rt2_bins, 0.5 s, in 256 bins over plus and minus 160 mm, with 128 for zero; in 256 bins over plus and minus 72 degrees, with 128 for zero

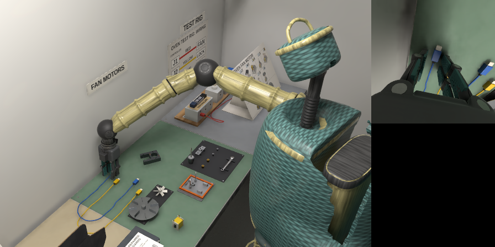R 772 308 22, -2 7 -100, -97 -26 0, 34. Base. Camera -414 1018 1276, 57 -57 -59, -70 -71 1

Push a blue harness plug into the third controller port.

0 128 128 127 128 128 127 255 128 128 128
